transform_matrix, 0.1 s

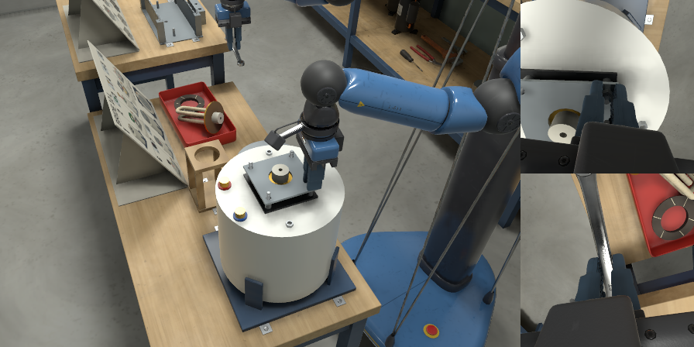R 309 -663 930, -1 0 -100, 95 -30 -1, 13. L 498 -11 1005, 0 0 -100, 30 95 0, 12. Base. Camera 955 526 1691, -38 -61 -69, -85 52 1
right matrix: 0.297 0.955 -0.006 0.309 0.955 -0.297 -0.001 -0.663 -0.002 -0.005 -1.000 0.930; gripper: 0.013
left matrix: -0.954 0.298 0.000 0.498 0.298 0.954 0.002 -0.011 0.001 0.002 -1.000 1.005; gripper: 0.012
base: 0.000 0.000 0.000

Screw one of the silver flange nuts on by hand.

right matrix: 0.297 0.955 -0.005 0.309 0.955 -0.297 -0.001 -0.663 -0.002 -0.005 -1.000 0.930; gripper: 0.000
left matrix: -0.953 0.304 0.000 0.499 0.304 0.953 0.003 -0.010 0.001 0.003 -1.000 1.005; gripper: 0.027
